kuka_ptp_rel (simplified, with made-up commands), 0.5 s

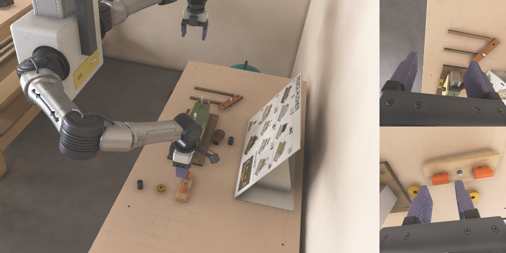R joints 101 47 -115 100 -85 72 -128, 534 -266 62, 0 0 -100, -1 -100 0, 38. L joints 92 65 -70 119 102 -109 -34, 420 321 249, 0 0 -100, 100 -1 0, 75. Torso joints 317. Base. Camera 716 -1164 989, -15 76 -63, 97 24 6

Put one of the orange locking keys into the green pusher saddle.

R: PTP_REL {A1 -1.47, A2 -0.37, A3 -0.47, A4 -0.56, A5 -1.04, A6 -1.39, A7 0.12}
R: GRIP(0.4)
L: PTP_REL {A1 0.06, A2 -0.01, A3 0.02, A4 -0.02, A5 0.06, A6 -0.05, A7 0.02}
